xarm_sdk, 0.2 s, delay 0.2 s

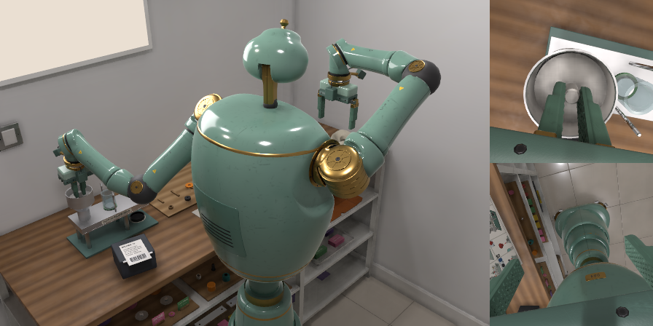R 347 26 476, 0 0 -100, 0 -100 0, 110. L -280 619 220, 1 20 -98, 100 0 1, 15. Base. Camera -807 -841 1113, 58 66 -48, 74 -67 -3
right.set_servo_cartesian([346.8, 25.9, 476.5, -180.0, 0.1, 0.0])
right.set_gripper_position(850)
left.set_servo_cartesian([-280.1, 619.4, 219.6, 179.7, -11.3, 89.9])
left.set_gripper_position(113)
base.move(0.0, 0.0, 0.0)

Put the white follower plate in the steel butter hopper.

right.set_servo_cartesian([347.0, 26.0, 476.5, -180.0, 0.1, 0.0])
left.set_servo_cartesian([-280.5, 620.0, 208.5, 179.8, -11.4, 89.9])
left.set_gripper_position(68)
base.move(-0.1, 0.0, 0.0)
